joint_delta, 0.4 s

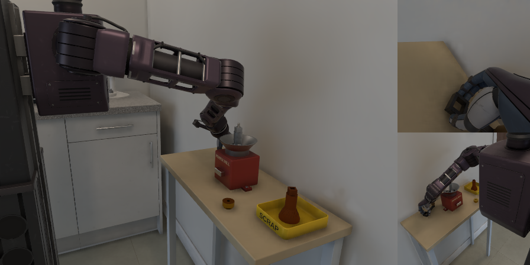R joints 79 10 -117 82 39 -46 82, 535 71 13, 0 0 -100, 93 37 0, 27, tips 12 18 104, 20 57 105, 5 58 105, -8 34 55, -18 33 50. Torso joints 702. Base. Camera 42 -771 386, 40 87 -28, 91 -41 1

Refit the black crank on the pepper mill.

R541506499539529472510482t504535486i498481493m499484493r500500497l501500498 B500500500
